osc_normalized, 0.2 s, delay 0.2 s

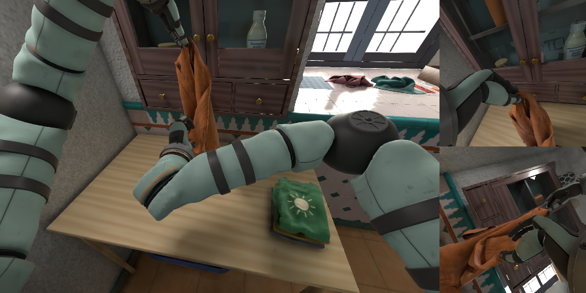R 472 159 1139, 79 -10 -60, 59 34 73, 32, tips 13 17 104, 18 62 105, 3 62 105. L 569 179 1342, 34 -34 -88, -81 -58 -9, 0, tips 14 -35 105, 18 -45 106, 3 -38 105. Base. Head 10 33. Camera 143 17 1388, 76 14 -64, 17 -98 -2

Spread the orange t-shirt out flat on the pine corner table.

[0.037, 0.015, -0.023, 0.019, -0.037, -0.025, 0.20, 0.000, 0.000, 0.000, 0.000, 0.000, 0.000, 0.000, 0.000, 0.000, 0.000, 0.000, 0.000, 0.000, 0.000, 0.000, 1.00, 0.000, 0.000, 0.000, 0.000, 0.000, 0.000, 0.000, 0.000, 0.000, 0.000, 0.000, 0.000, 0.000, 0.000]
